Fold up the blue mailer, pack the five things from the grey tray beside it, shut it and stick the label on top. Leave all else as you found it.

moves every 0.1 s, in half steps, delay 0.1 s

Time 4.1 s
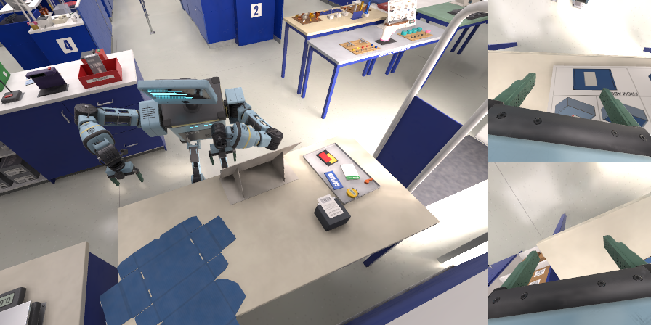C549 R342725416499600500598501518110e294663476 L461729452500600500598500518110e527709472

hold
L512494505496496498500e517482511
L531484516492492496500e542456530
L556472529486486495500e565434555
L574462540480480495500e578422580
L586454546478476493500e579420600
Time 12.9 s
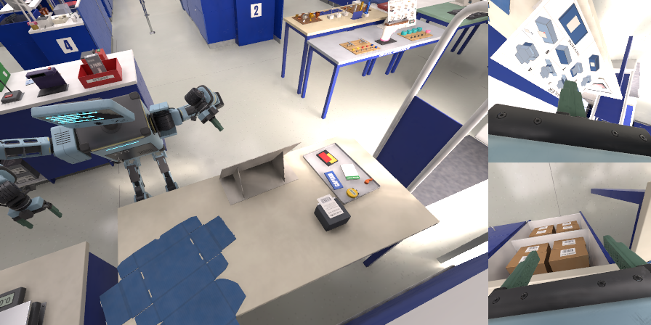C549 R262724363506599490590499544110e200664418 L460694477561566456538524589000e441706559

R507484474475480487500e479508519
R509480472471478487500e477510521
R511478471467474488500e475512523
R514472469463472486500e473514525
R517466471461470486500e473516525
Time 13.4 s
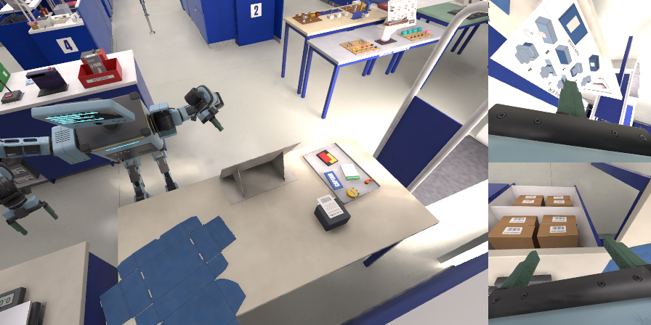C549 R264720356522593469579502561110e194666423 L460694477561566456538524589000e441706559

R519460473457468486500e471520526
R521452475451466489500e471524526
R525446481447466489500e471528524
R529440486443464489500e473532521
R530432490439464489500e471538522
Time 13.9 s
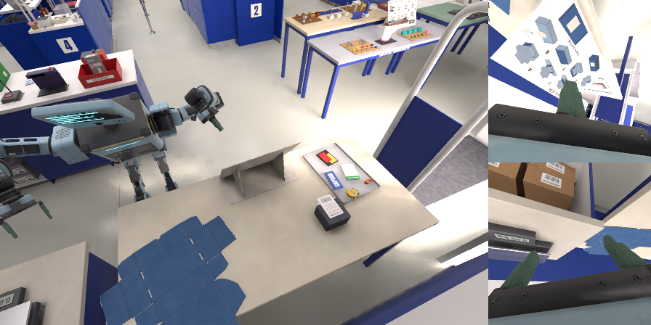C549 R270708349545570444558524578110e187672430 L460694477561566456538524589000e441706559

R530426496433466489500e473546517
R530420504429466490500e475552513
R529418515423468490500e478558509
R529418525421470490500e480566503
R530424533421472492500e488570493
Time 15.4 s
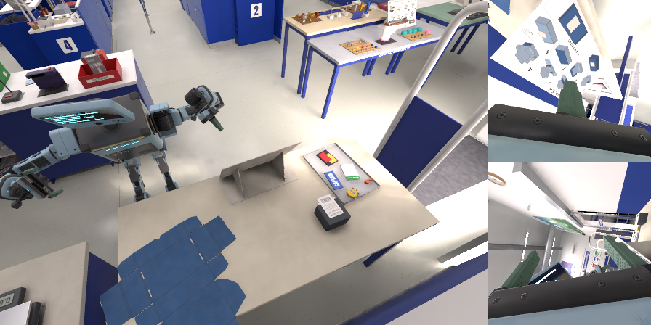C549 R299669381590457494539586468110e185716420 L460694477561566456538524589000e441706559

R551534603434470501500
R549544604434470501500
R545554602434468503500
R541562600434468505500
R537570594434466505500
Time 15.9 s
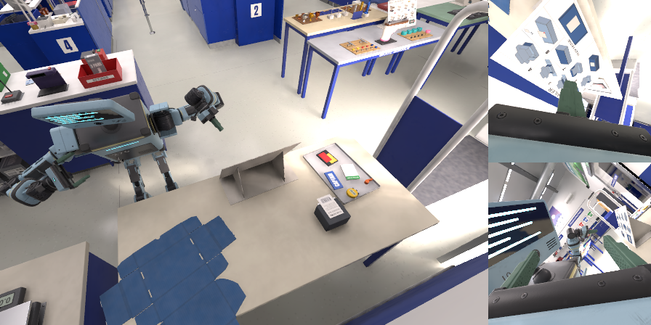C549 R312679410585470544553556436110e198724408 L460694477561566456538524589000e441706559

R531576587432466504500
R526580579430466504500
R522582571430464504500
R517584561430462504500
R512584547428460504500
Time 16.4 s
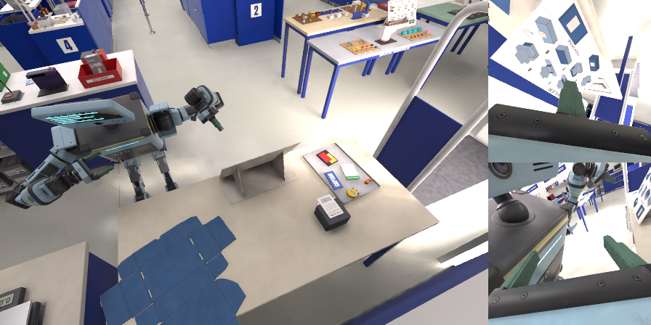C549 R321700433565512575574513434110e215724396 L460694477561566456538524589000e441706559

R508582534428460504500e572462462
R505578520428458504500e570454466
R502570508430458504500e573452472
R502560496432460504500e573450478
R501552488436462505500e567452483
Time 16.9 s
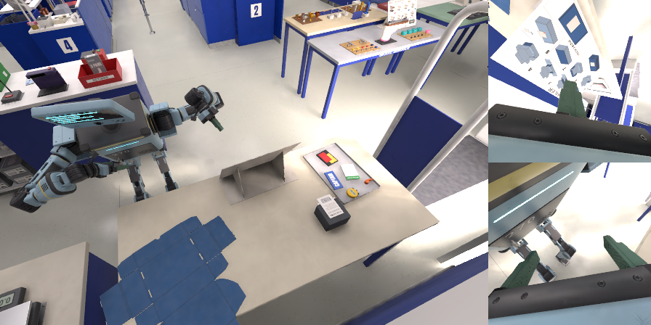C549 R323721442534564569594482471110e235715387 L460694477561566456538524589000e441706559

R501542480442466507500e564452489
R503532474446468507500e558452493
R503524472450472507500e552452497
R503516472454474506500
R503510472460478508500
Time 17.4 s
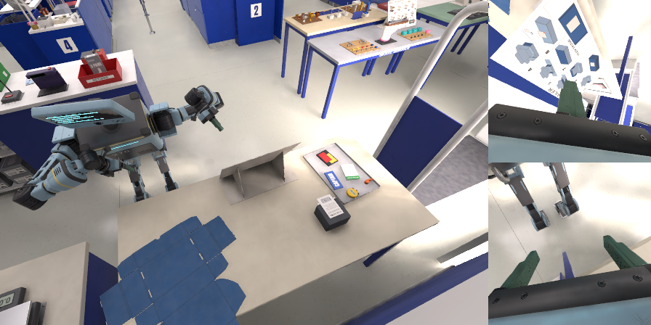C549 R323732436513594533598482513110e251702384 L460694477561566456538524589000e441706559

R505506472464482508500
R505504476470484506500
R503502480474486505500
R501500484480490505500
R501498488486492503500
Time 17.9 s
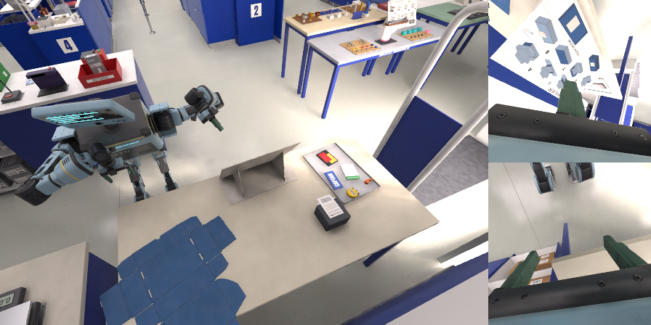C549 R324734429503600503594496533110e260694385 L460694477561566456538524589000e441706559

R502498492490496501500
hold
hold
hold
L500500498
L502498494500502498500
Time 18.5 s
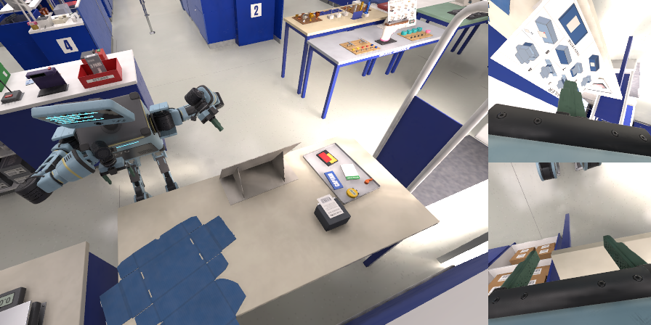C549 R325734427502600495593500537110e262692385 L460694477561566456538524589000e441706559

L501494486498506496500
L503490480498508492500
L503488474497510490500
L502486466495514488500
L504482460495516486500
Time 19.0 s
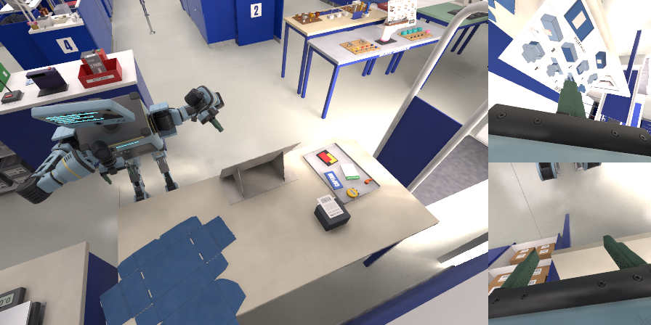C549 R325734427502600495593500537110e262692385 L461692473562562452544523587000e442705557

L504478454495518482500
L501474448493520478500
L499470442493522476500
L495466438493524474500
L490464432492528470500
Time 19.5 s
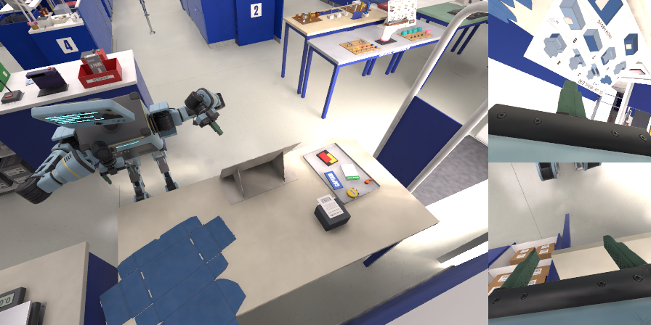C549 R325734427502600495593500537110e262692385 L462686460562549438562518576000e444704553

L486462431492530466500
L480460427492530462500
L474458425490532460500
L464456424490534458500
L456456426490536454500
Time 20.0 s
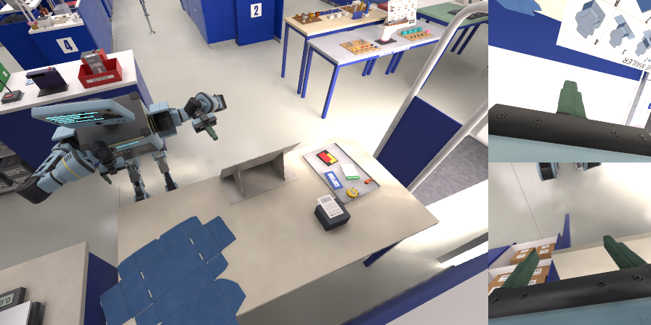C549 R325734427502600495593500537110e262692385 L458675440554525420583498556000e448702546

L448458427489536450500
L438460429487536447500
L426464432485538445500
L417468438485540443500
L407474447483540441500
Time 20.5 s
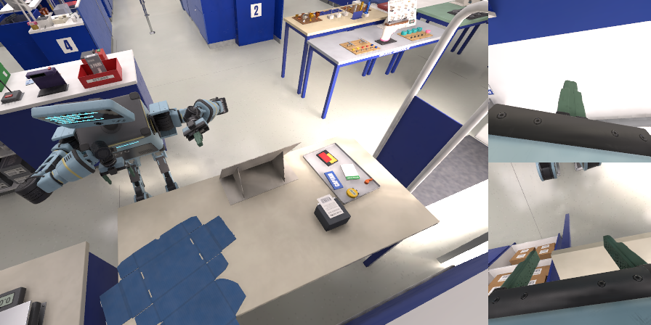C549 R325734427502600495593500537110e262692385 L443663420529495404587460528000e451701537

L400480455481540439500
L390488464477540435500
L383494474475540433500
L375502488470542431500
L372506503464542428500
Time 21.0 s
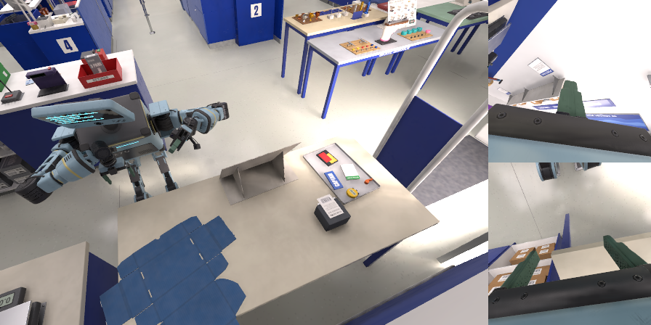C549 R325734427502600495593500537110e262692385 L415659408483474405556418512000e453701525

L371516517460542426500
L369524529454542422500
L372534543448542419500
L381546552442542417500
L391560558436542417500e495502450
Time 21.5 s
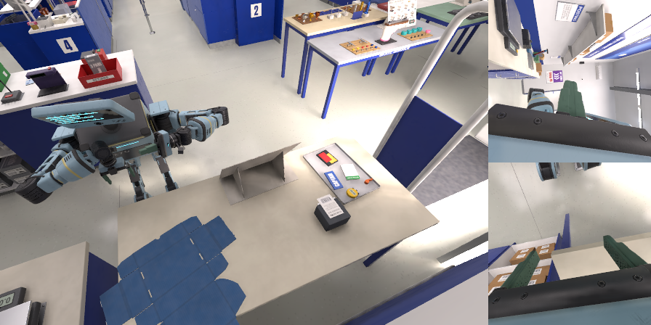C549 R325734427502600495593500537110e262692385 L380664413430475433496408538000e454700513

L407572559432544417500e495502448
L427584556432544417500e494494452
L446588549432544419500e492492452
L466592540434544423500e490490454
L485592529438544425500
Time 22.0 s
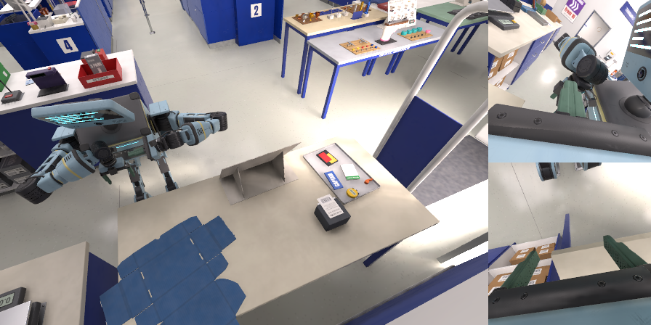C549 R325734427502600495593500537110e262692385 L356684427405515472468467589000e453700500

L501592518442544427500
L516586507446544431500
L528576497450542432500
L537568488455540434500e486488461
L545556482461538436500e486492461
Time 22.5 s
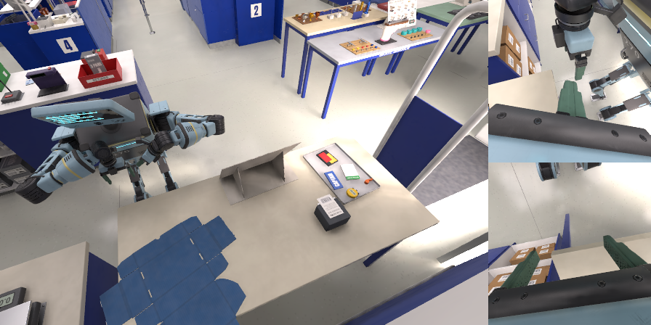C549 R325734427502600495593500537110e262692385 L357708431425565487508529595000e450696489

L551544475465536438500
L553532473469534442500
L553524471473530445500e484486471
L551514471477526447500e489490475
L549506471479522451500e487492475
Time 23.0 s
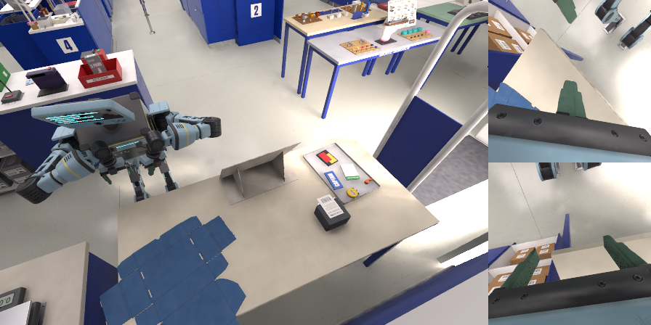C549 R325734427502600495593500537110e262691385 L371719424466592480557537573000e446693481

L545498474484520455500e487490477
L541492476486516459500e487486481
L537490478488514463500e489490483
L533488480490512466500e491494484
L529488482493510472500e491496486
